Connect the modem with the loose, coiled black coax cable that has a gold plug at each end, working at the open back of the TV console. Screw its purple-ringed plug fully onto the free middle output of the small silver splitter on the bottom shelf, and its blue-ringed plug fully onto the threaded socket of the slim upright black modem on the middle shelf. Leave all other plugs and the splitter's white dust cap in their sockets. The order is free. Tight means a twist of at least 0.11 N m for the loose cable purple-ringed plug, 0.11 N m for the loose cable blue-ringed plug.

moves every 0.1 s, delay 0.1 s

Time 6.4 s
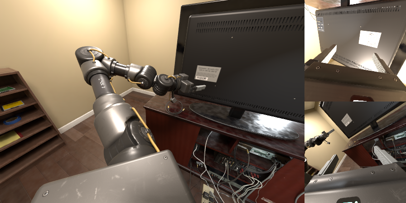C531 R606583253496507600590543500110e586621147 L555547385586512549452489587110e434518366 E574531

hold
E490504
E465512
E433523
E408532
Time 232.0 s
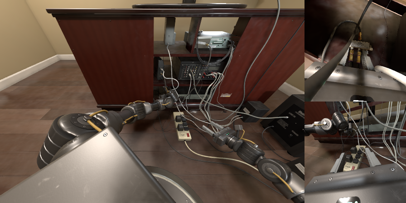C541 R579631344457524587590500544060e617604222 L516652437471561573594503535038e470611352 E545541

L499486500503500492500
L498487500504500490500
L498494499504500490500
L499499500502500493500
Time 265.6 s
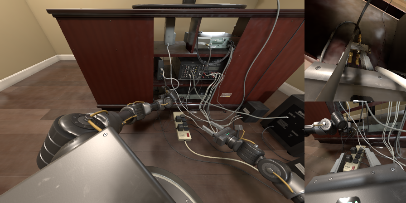C541 R579631344457524587590500544060e617604222 L516650438474561575594497535033e469612352 E545541

L500506499497500504500
L500506499496500507500
hold
L500505498498501503507
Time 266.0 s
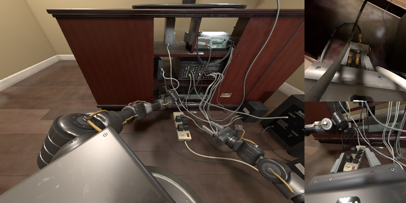C541 R579631344457524587590500544060e617604222 L516651438471561574594503535034e471611352 E545541

hold
L500505498499500501500
hold
hold
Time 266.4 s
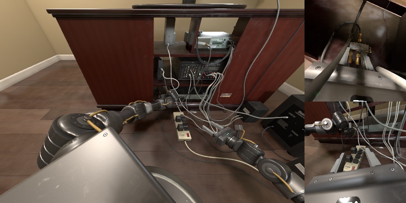C541 R579631344457524587590500544060e617604222 L516651438470561574594504535034e471610352 E545541

hold
hold
L499502498499500499510
L499500497500500497504
L499494497502500492500
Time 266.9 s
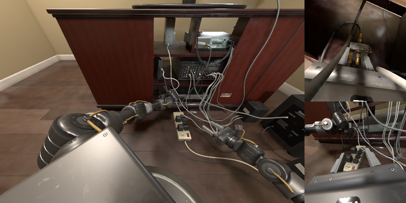C541 R579631344457524587590500544060e617604222 L516651438470561574594504535034e471610352 E545541

L499489499504500488500
L497490500505500485500
L497495501505500485500e478510496
L498499501504500490500
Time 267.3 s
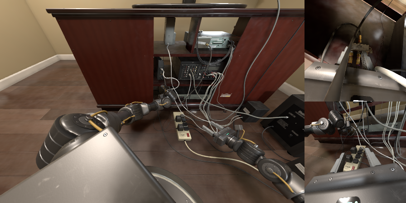C541 R579631344457524587590500544060e617603222 L516648437479561576593489534038e465613352 E545541

hold
hold
L500499500500500500493
hold
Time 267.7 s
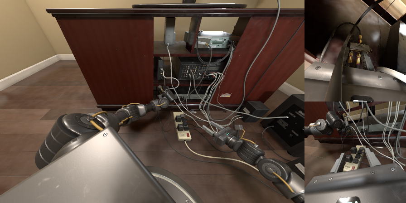C541 R579631344457524587590500544060e617603222 L515648437484560578592480534038e461615351 E545541

hold
hold
L500500500
L500505500
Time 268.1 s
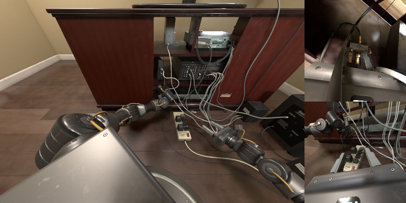C541 R579631344457524587590500544060e617603222 L515648437484560578592480534034e461615351 E545541

L500509500
L501510500498500505500
L502507500496500511500
L503506500494500516500
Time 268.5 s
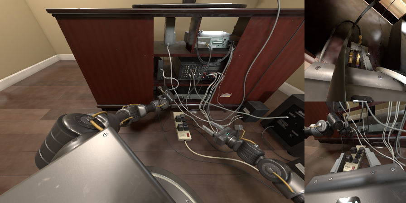C541 R579631344457524587590500544060e617603222 L515650437483560578592482534031e462615350 E545541

L502507500493500517500
L501506500495500512500
L500505499497500505504
L499503498
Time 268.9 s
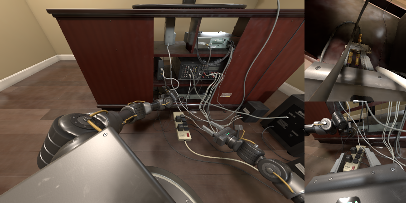C541 R579631344457524587590500544060e617604222 L516651438471561574594502535034e470611353 E545541

L499500497500500499500
L499494498502500494500
L499489499504500489500
L498490500505500485500
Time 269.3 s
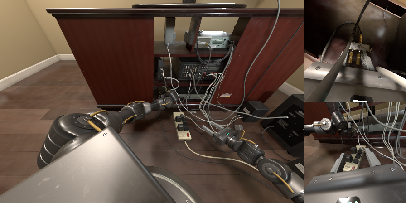C541 R579631344457524587590500544060e617603222 L516650437473561574594499535038e469611352 E545541

L497495500505500485500
L497499501504500490500
hold
hold
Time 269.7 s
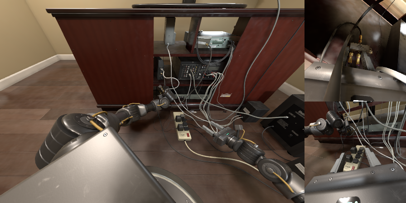C541 R579631344457524587590500544060e617603222 L515648437484561578592481534038e462615351 E545541

L500499500500500500493
hold
hold
hold
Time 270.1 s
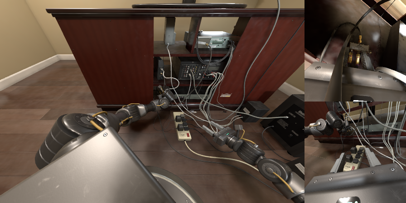C541 R579631344457524587590500544060e617603222 L515648437484560578592480534034e461615351 E545541

L500501500
L500505500
L500509500500500501500
L501509500498500506500
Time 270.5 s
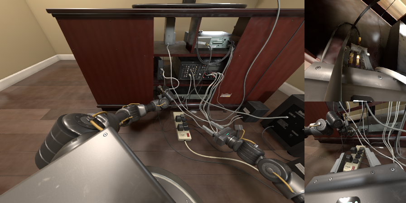C541 R579631344457524587590500544060e617603222 L515648437484560578592480534031e462615351 E545541

L502507500496500511500
L503507500494500515500
L502508500493500516500
L500508500494500512500
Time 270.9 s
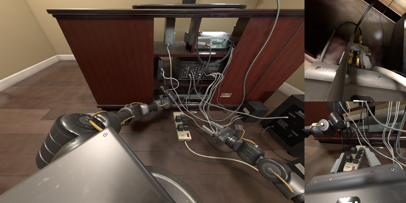C541 R579631344457524587590500544060e617604222 L516650438477561576593491535031e467613352 E545541

L499506499497500506505
L498503498
L498500497499500499500
L499494498501500494500
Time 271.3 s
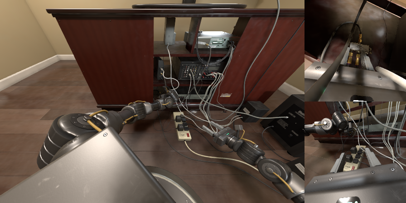C541 R579631344457524587590500544060e617604222 L516651438471561574594502535037e471611352 E545541

L499489499504500489500
L498490500506500485500
L497495500505500485500
L497499501503500490500
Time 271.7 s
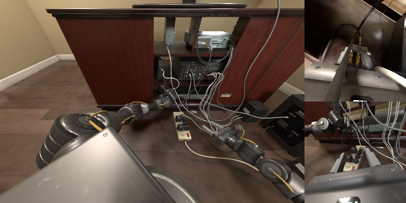C541 R579631344457524587590500544060e617603222 L516648437479561576593489535038e465613352 E545541

L498499501502500496500
hold
L500500500500500500493
hold
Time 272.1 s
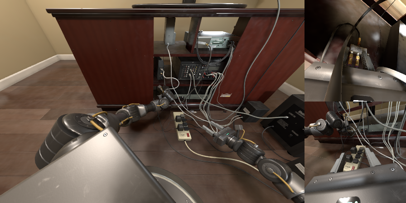C541 R579631344457524587590500544060e617603222 L515648437484560578592480534038e461615350 E545541

hold
hold
hold
hold
L501505500
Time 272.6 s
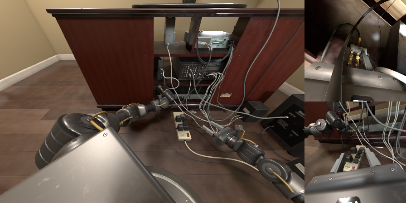C541 R579631344457524587590500544060e617603222 L515648437484560578592480534031e462615350 E545541

L501509500500500501500
L501510500498500506500
L501507501496500511500
L502506501494500515500
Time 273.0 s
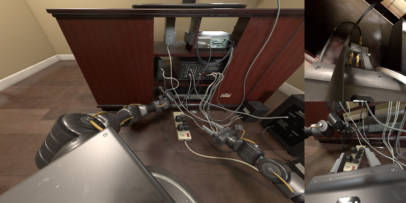C541 R579631344457524587590500544060e617603222 L516650438482560577593484534032e463615350 E545541

L502506500493500516500
L501506499495500512500
L500505499497501506505
L500503498
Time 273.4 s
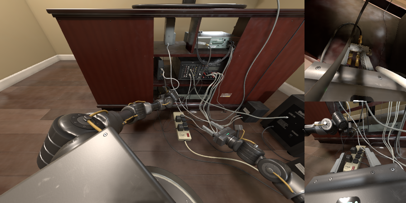C541 R579631344457524587590500544060e617604222 L516651438471561574594502535034e471611352 E545541

L499500497499500499500
L499495497501500494500
L499489498504500488500
L498490500505500485500
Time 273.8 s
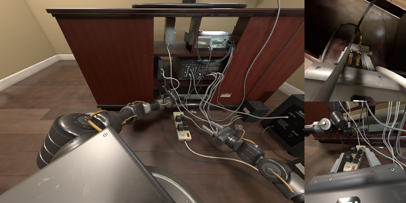C541 R579631344457524587590500544060e617603222 L516649437474561575594497535038e469611352 E545541

L497496501505500485500
L497499501504500491500
L498499501502500496500
L500499500
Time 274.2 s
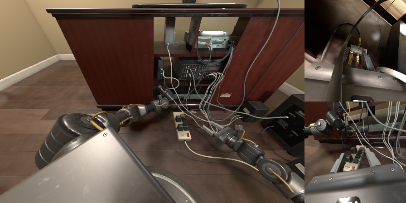C541 R579631344457524587590500544060e617603222 L515648437484560578592480534038e462615350 E545541

L500500500500500500493
hold
hold
hold
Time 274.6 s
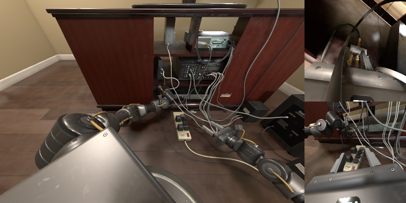C541 R579631344457524587590500544060e617603222 L515648437484560578592480534031e462615350 E545541

L501501500
L501505500
L501509500499500501500
L501509500498500506500
L502507501496500511500
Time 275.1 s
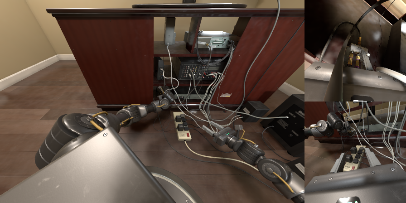C541 R579631344457524587590500544060e617603222 L515650437484560578592481534031e463616350 E545541

L502506501494500515500
L502507500493500516500
L501507499495500512500
L500507499497500506507
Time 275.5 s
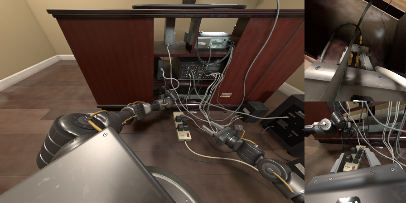C541 R579631344457524587590500544060e617604222 L516650438473561574594500535032e469612352 E545541

L499504497
L499501496499500499500
L499496497501500494500
L499489499504500488500
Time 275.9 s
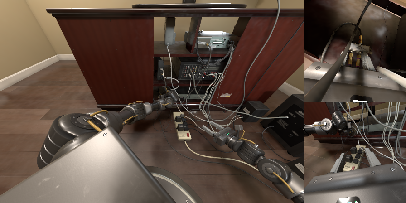C541 R579631344457524587590500544060e617604222 L516651437472561574594501535039e471611352 E545541

L497490500505500485500e476508498
L497496500505500485500
L498499501504500490500
hold
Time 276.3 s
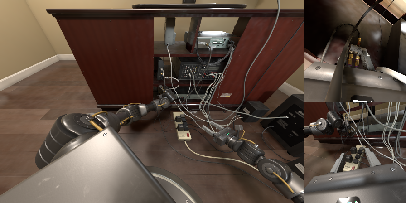C541 R579631344457524587590500544060e617603222 L515648437483561578592481534039e463614351 E545541

hold
L500499500500500500493
hold
hold
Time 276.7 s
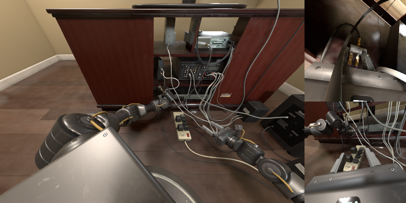C541 R579631344457524587590500544060e617604222 L515648437484560578592480534035e462615351 E545541

L500500500
L500501500
L500505500
L500509500499500501500
L501510500498500506500
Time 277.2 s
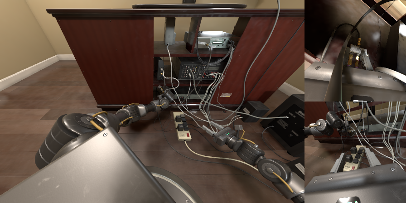C541 R579631344457524587590500544060e617604222 L515648437484560578592479534032e462615350 E545541

L502507501496500511500
L503506501494500516500
L502507500493500516500
L501508500495501512500
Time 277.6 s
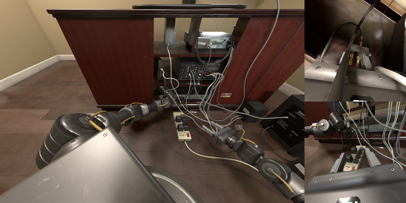C541 R587630343458524587590500543060e624603220 L524649437477561576594492534031e475612351 E545541

L500508499497501506507
L500507498
L500505497498500499500
L500500497500500494500
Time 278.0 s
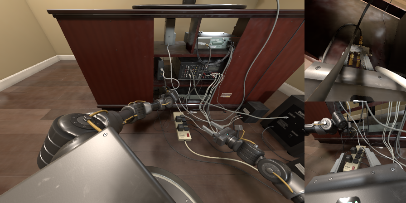C541 R587630343458524588590500543060e624603221 L525649437472560575594502534038e478610353 E545541

L499495497503501489500
L498493499505501486500
L497495501505500485500
L497498501503500490500
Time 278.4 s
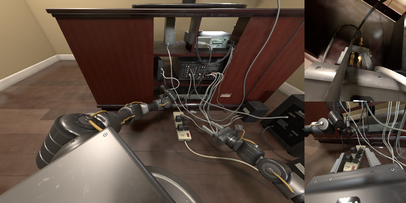C541 R579631344457524587590500544060e617603222 L516648437479561577593489534038e465613352 E545541

hold
hold
L501500500500500500493
hold
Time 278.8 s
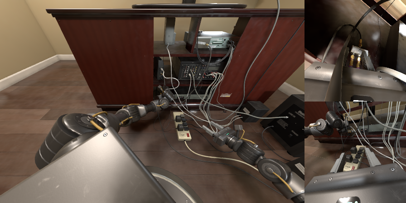C541 R579631344457524587590500544060e617604222 L515648437484560578592480534038e461615350 E545541

L500500500
hold
L500501500
L500505500
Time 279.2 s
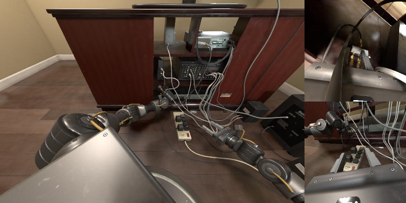C541 R579631344457524587590500544060e617604222 L515648437484560578592480534031e462615350 E545541

L501509500500500501500
L501510500498500505500
L502507501496500511500
L502505501494500515500
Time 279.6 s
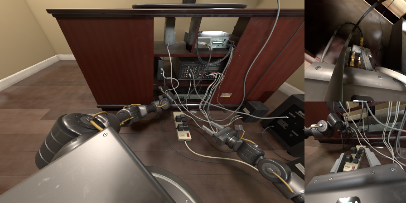C541 R579631344457524587590500544060e617604222 L515650437482560578593484534031e463615350 E545541

L502507500493500517500
L501508499495500512500
L500508499497500506507
L498507498
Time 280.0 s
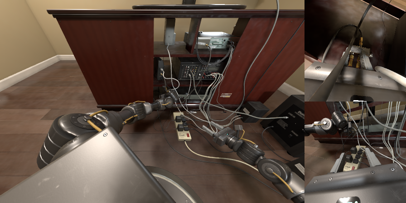C541 R587630343458524588590500543060e624603221 L525649438472560575594501534031e478610352 E545541

L498505497498500500500
L498497498500500495500
L498492498503500489500
L497491500505500485500
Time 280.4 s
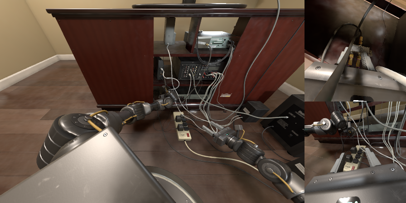C541 R579631344457524587590500544060e617604222 L516650437474561575594497534038e469611352 E545541

L497495501505500485500
L498498501503500491500
L499499500502500496500
hold
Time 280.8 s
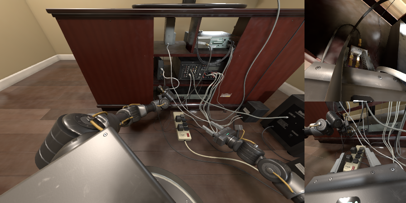C541 R579631344457524587590500544060e617604222 L515648437484561578592480534038e462615350 E545541

L500500500500500500493
hold
L500500500
hold
